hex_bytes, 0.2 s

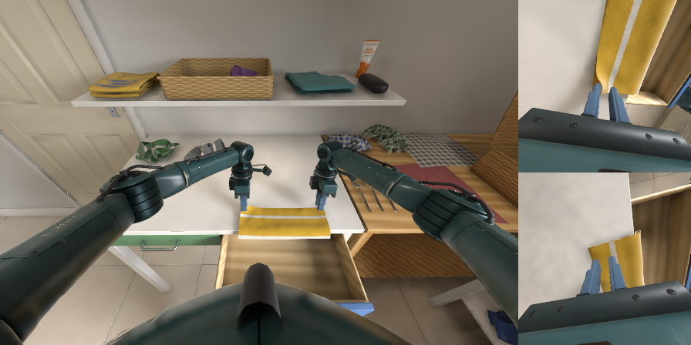R 220 542 409, 0 97 -24, 0 -24 -97, 16. L -54 542 406, 0 97 -23, 2 -23 -97, 16. Base. Head 0 43. Camera 1403, 0 68 73, 100 0 0

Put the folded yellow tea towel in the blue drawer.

7FB7C878D92F807802D758097C07829187E77FBD6F800800800800800
